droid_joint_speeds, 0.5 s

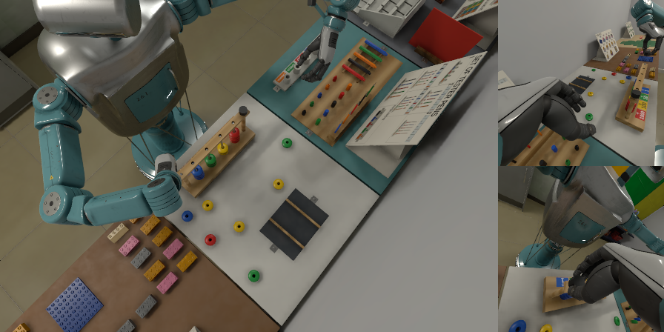R joints 104 36 -69 85 129 -110 -79, 452 -171 1042, 0 0 -100, -80 61 0, 19, tips 16 28 125, 22 61 126, 4 63 125. L joints 112 67 -83 74 132 -83 -12, 520 342 1074, -32 -46 -83, -82 57 0, 38, tips 15 -20 125, 21 -73 126, 3 -74 126. Torso joints 219. Base. Camera 772 -205 1882, -20 23 -95, 75 67 1

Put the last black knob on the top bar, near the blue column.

[-0.03, -0.07, -0.14, 0.07, -0.03, 0.09, -0.18, 0.95, 0.000, 0.000, 0.000, 0.000, 0.000, 0.000, 0.000, 0.000, 0.000, -0.01, 0.00, 0.00, 0.00, 0.00, 0.00, 0.00, 0.60, 0.000, 0.000, 0.000, 0.000, 0.000, 0.000, 0.000, 0.000, 0.000, 0.002, -0.001, 0.000, -0.001]
